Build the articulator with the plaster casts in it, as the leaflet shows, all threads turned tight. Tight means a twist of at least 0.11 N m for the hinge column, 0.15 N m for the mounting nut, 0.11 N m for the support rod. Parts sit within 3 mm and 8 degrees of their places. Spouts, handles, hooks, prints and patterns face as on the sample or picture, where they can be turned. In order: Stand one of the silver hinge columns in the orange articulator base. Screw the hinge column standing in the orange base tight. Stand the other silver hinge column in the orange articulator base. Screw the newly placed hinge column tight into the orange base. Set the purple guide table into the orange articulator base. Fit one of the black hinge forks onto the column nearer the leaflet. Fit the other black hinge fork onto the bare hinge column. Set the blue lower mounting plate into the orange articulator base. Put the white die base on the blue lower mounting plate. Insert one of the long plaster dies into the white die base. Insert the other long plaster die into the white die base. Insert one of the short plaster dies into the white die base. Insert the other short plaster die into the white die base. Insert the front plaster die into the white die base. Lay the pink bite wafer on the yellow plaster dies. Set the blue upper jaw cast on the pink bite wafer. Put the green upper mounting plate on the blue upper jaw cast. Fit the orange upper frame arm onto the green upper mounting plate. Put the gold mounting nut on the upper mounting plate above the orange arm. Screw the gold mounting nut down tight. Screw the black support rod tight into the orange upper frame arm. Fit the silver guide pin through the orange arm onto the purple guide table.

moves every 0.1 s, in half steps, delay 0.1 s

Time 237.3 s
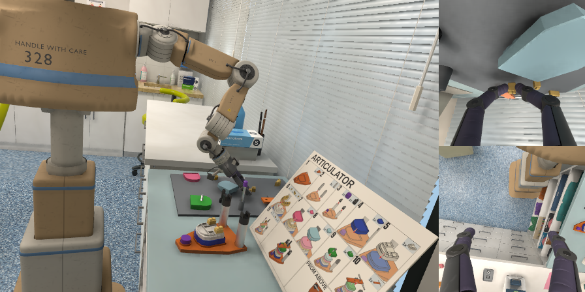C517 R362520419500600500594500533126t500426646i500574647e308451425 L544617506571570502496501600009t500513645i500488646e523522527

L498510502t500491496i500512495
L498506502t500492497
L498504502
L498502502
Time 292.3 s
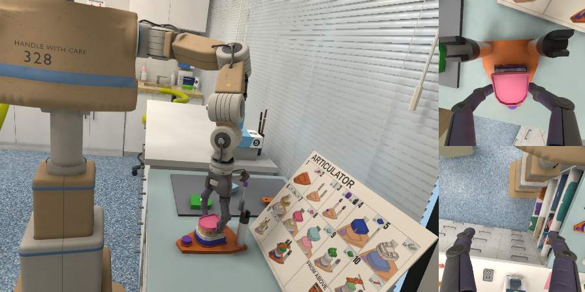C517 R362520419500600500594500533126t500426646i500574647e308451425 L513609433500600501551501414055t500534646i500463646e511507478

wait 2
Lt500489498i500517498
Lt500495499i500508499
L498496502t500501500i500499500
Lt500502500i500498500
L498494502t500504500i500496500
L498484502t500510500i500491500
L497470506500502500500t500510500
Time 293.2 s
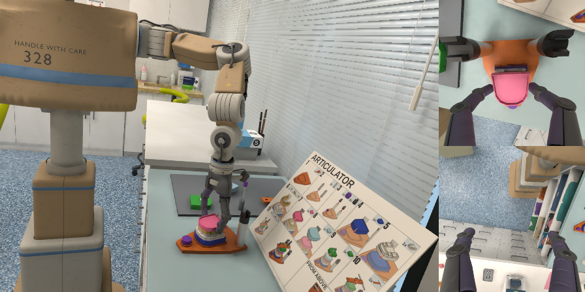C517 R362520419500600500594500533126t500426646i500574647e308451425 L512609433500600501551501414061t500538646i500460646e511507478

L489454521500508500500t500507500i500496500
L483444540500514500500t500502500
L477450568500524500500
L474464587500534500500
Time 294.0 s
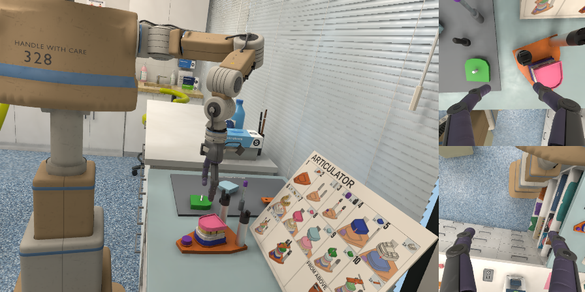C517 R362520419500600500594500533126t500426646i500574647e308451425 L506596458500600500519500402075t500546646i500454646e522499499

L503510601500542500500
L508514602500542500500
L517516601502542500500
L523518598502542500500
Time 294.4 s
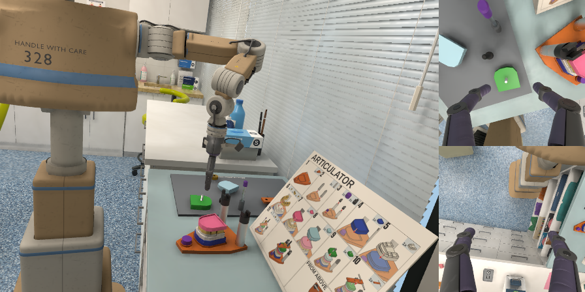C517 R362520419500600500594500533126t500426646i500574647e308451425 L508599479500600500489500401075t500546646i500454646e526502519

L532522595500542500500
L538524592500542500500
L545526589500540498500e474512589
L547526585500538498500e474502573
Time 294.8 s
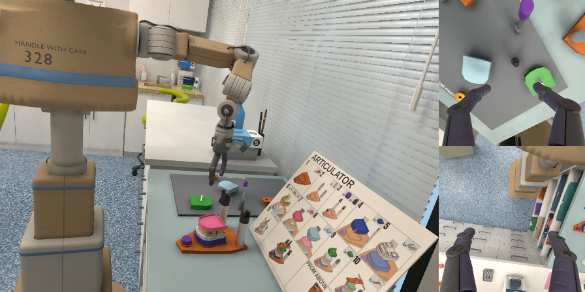C517 R362520419500600500594500533126t500426646i500574647e308451425 L515604498499600500461500408075t500546646i500454646e522507542

L547526573500534498500
L542526560500530500500
L529520538500520500500
L517516526500512498500
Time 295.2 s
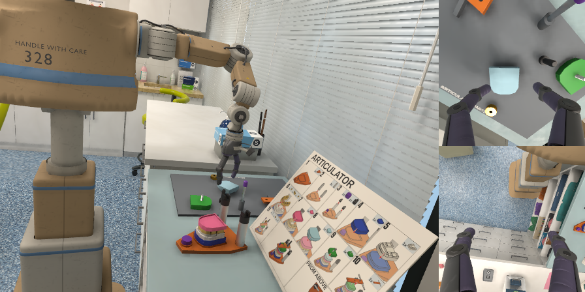C517 R362520419500600500594500533126t500426646i500574647e308451425 L524610512499600500441499419075t500546646i500454646e518508554

L507506511500506498500
hold
hold
hold
L498498502
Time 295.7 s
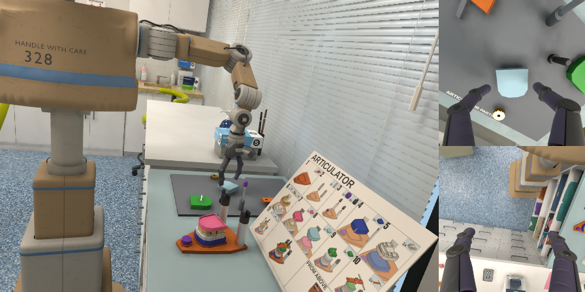C517 R362520419500600500594500533126t500426646i500574647e308451425 L526612514500600500438500421075t500546646i500454646e517507555

hold
L496506501
L496514501
L496520501
L496520499
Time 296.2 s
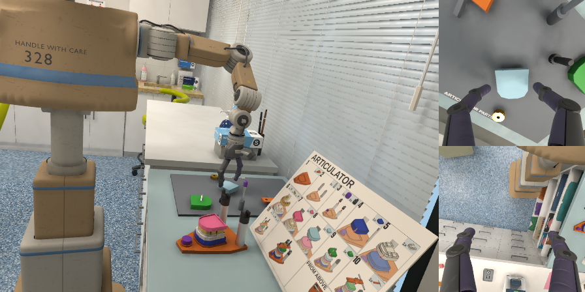C517 R362520419500600500594500533126t500426646i500574647e308451425 L526614514500600500438500421075t500546646i500454646e518507554

L498516500
L498510502
hold
L498500502
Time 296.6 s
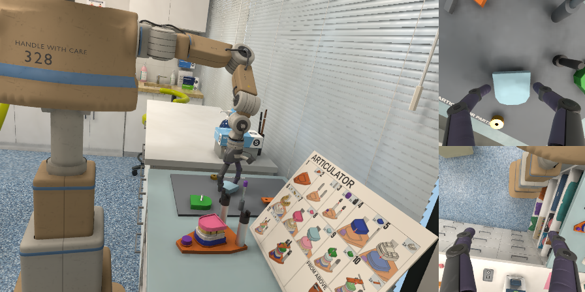C517 R362520419500600500594500533126t500426646i500574647e308451425 L526618514500600500438500421075t500546646i500454646e519508551

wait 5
L498496500
hold
hold
hold
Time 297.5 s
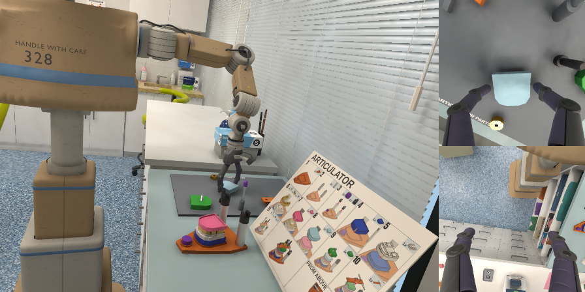C517 R362520419500600500594500533126t500426646i500574647e308451425 L526618514500600500438500421075t500546646i500454646e519508550

Lt500489500i500511500
Lt500491500i500513500
Lt500496500i500504500
Lt500499500i500502500
Lt500486498i500519497
Lt500473493i500537489
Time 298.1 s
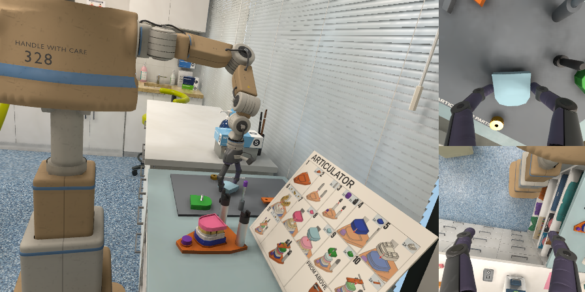C517 R362520419500600500594500533126t500426646i500574647e308451425 L526618514500600500438500421061t500539646i500462646e519508550

Lt500467489i500546482
Lt500472491i500540485
Lt500474493i500537488e505494495
Lt500478495i500532491
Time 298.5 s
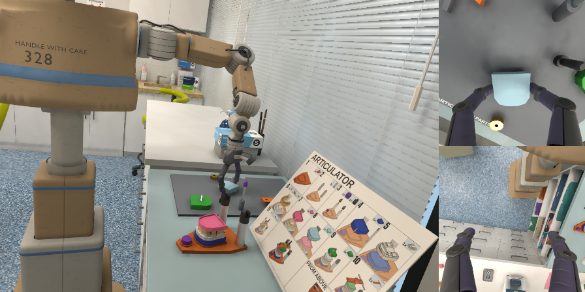C517 R362520419500600500594500533126t500426646i500574647e308451425 L526618514500600500438500421055t500536645i500464646e519508550

L496488501t500481496i500529493
L496474499t500483497i500527494
L495458489498494500500t500483497i500525494
L492440473500488500500t500484497i500524494
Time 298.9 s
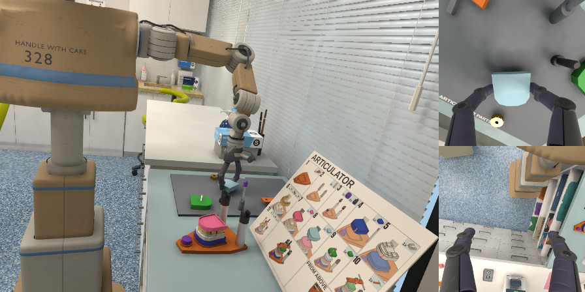C517 R362520419500600500594500533126t500426646i500574647e308451425 L526615514500600500439500421056t500536646i500464646e519507551

L488428452500478500500
L485422431500470500500i500523495
L483426415500464500500t500484497
L482434409502462500500
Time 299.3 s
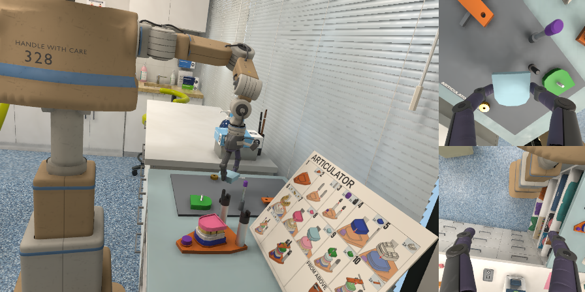C517 R362520419500600500594500533126t500426646i500574647e308451425 L524601502500600499453499412056t500536646i500464646e519506550

L479440402502458500500
L477444400500456500500
L477450398500454502500
L478458396500454502500e510480394
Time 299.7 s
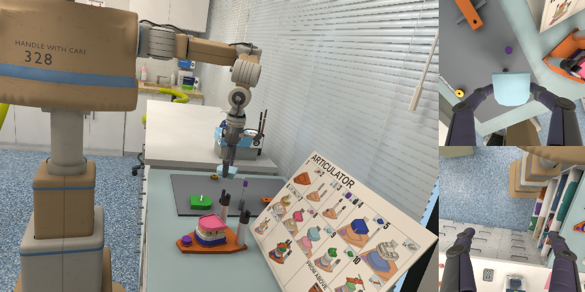C517 R362520418500600500594500533126t500426646i500574647e308451425 L521591485500600500477500403056t500536646i500464646e524505534

L478466396500454500500e501470391
L478472392500452500500e493456388
L478482394500452500500e483456389
L480490394498454500500e472460391
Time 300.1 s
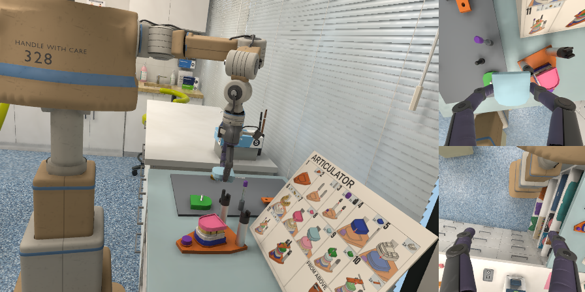C517 R362520418500600500594500533126t500426646i500574647e308451425 L517584460499600500514500401056t500536646i500464646e525499512

L480508396498454500500
L481530403498456498500
L482552423498466500500
L487570444498476500500
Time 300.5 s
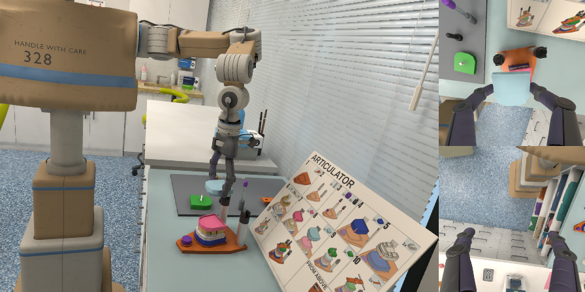C517 R362520419500600500594500533126t500426646i500574647e308451425 L513588439500600500544500410056t500536646i500464646e519495491

L494566473498486500500
L495550491
L496530499
L497512504
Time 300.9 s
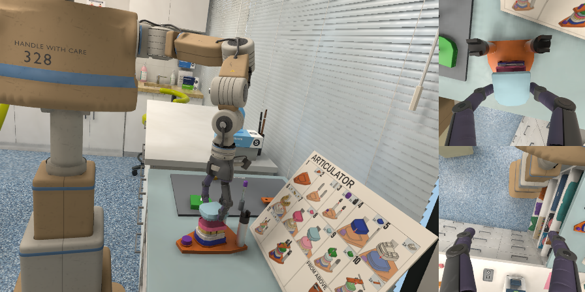C517 R362520418500600500594500533126t500426646i500574647e308451425 L512599433500600500551500414056t500536646i500464646e514503481

hold
L497496504500498500500
hold
hold
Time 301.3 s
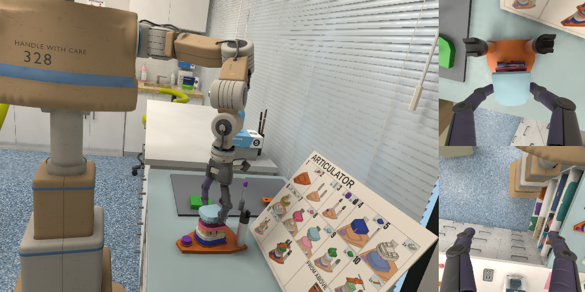C517 R362520419500600500594500533126t500426646i500574647e308451425 L512601433500600499552500414056t500536646i500464646e514505481

L498504502
L498510502
L498512502
L500506502
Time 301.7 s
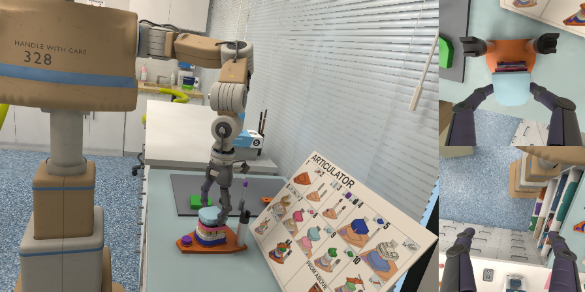C517 R362520419500600500594500533126t500426646i500574647e308451425 L512603433500600500552500415056t500536646i500464646e514505481

L499504504
L497500504
hold
hold
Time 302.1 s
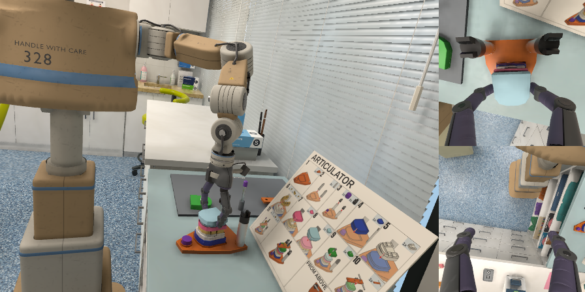C517 R362520419500600500594500533126t500426646i500574647e308451425 L512604433500600500552500415056t500536646i500464646e513506481

L498496502
L498494502
L498490502
L498484502
L498484502
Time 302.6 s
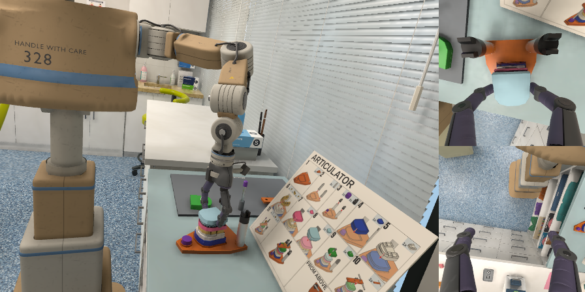C517 R362520419500600500594500533126t500426646i500574647e308451425 L512604433500600500552500415056t500536646i500464646e513506481

L498486502
L498488502
hold
hold
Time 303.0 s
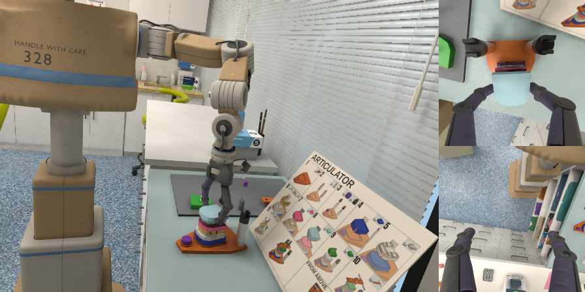C517 R362520419500600500594500533126t500426646i500574647e308451425 L512602433500600499552500415056t500536646i500464646e514505481

hold
hold
L496496503
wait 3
L497502504
L496510503
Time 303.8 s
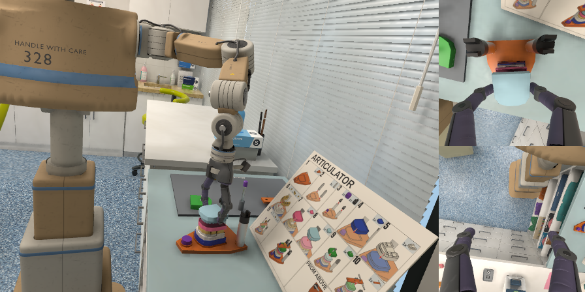C517 R362520419500600500594500533126t500426646i500574647e308451425 L512602434500600500552500415056t500536646i500464646e514505481

L496512503
L498508502
L498504502
hold
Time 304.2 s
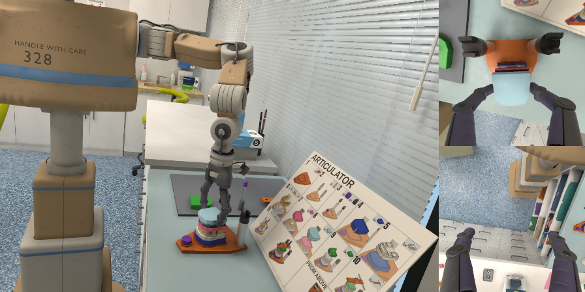C517 R362520419500600500594500533126t500426646i500574647e308451425 L512604434500600500552500415056t500536646i500464646e514506481

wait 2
Lt500492499i500512498
Lt500501500i500501500
Lt500502500i500498500
L497494504t500504500i500496500
L497484504t500510500i500490500
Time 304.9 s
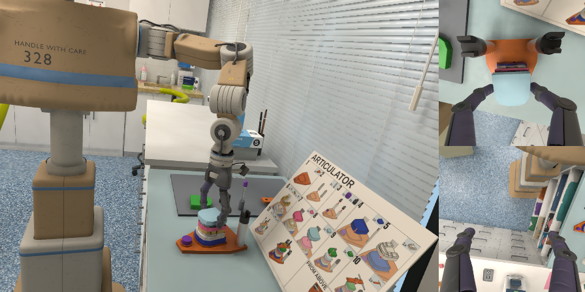C517 R362520419500600500594500533126t500426646i500574647e308451425 L512605434500600500552500415060t500539646i500462646e513507481

L497470506500502500500t500512500i500489500
L494452513500504500500t500508500i500492500
L492438529500508500500t500502500i500497500
L488442557500514500500
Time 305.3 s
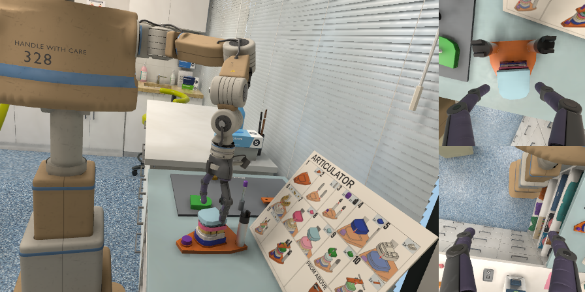C517 R362520419500600500594500533126t500426646i500574647e308451425 L511598435500600499551500414081t500550646i500452647e515504483

L483458584500520500500
L480484600500524500500
L480506604502526500500
L480526602502526500500
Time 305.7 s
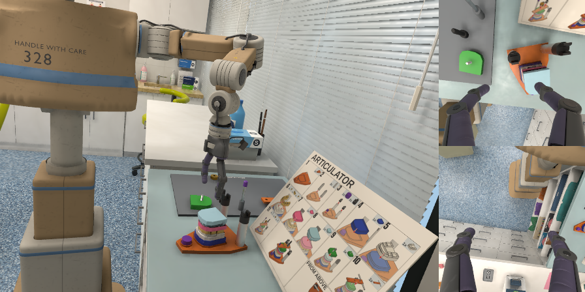C517 R362520419500600500594500533126t500426646i500574647e308451425 L509591450500600498540499408080t500549646i500452647e522499497

L481538598502526500500
L482548592502524500500
L483556584502522500500
L484562571500516500500e501524534
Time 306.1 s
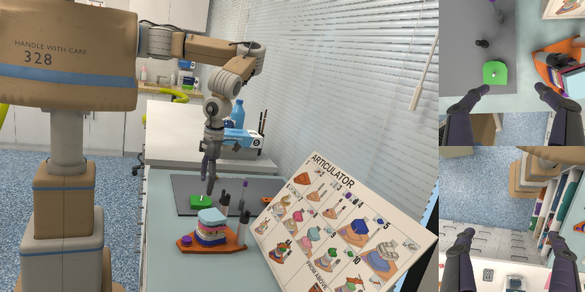C517 R362520419500600500594500533126t500426646i500574647e308451425 L505600472500600500520500402080t500549646i500452647e525504512

L489560551500512500500e501520520
L492548529500508500500e499518504
L496532514e499512494
L497516504
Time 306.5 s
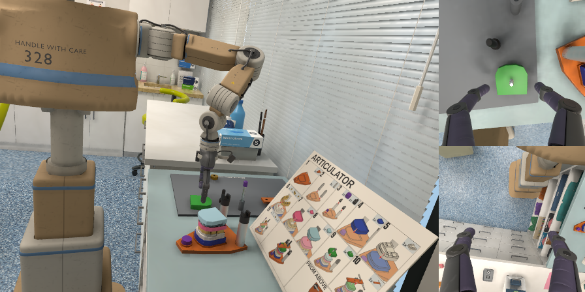C517 R362520419500600500594500533126t500426646i500574647e308451425 L503612481500600500512500401080t500549646i500452647e525508517

hold
hold
hold
hold
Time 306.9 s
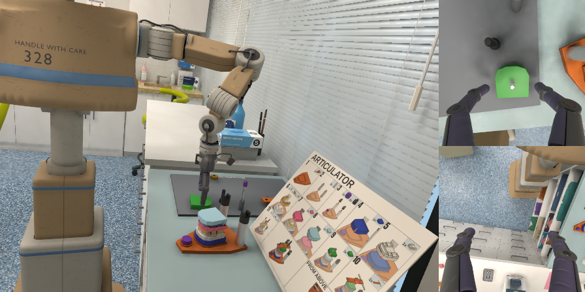C517 R362520419500600500594500533126t500426646i500574647e308451425 L503614481500600500512500401080t500549646i500452647e525509517

hold
L496496497
hold
hold
hold
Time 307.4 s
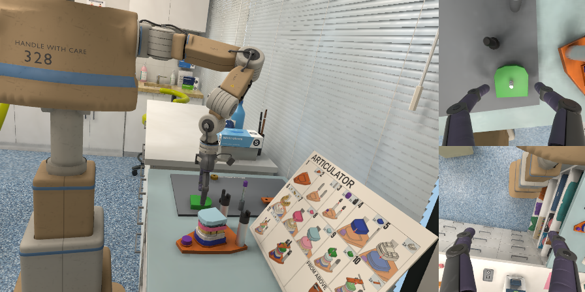C517 R362520419500600500594500533126t500426646i500574647e308451425 L503614480500600500512500401080t500549646i500452647e525509516

L498504502
L497514504
L497522504e497520494
L498522502
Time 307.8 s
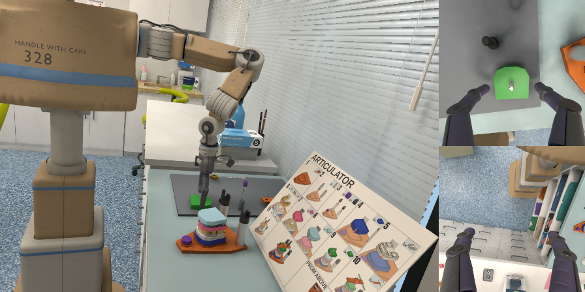C517 R362520419500600500594500533126t500426646i500574647e308451425 L503615480500600500513500401080t500549646i500452647e525510516

L498518502
L498510502
hold
hold
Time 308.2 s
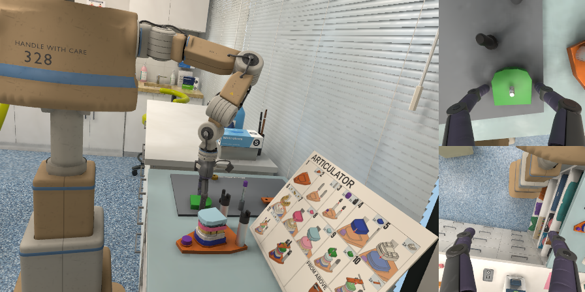C517 R362520419500600500594500533126t500426646i500574647e308451425 L503620481500600500512500401080t500549646i500452647e525513515

hold
L498498500t500494500i500510500
hold
Li500505500
L496496501i500504500
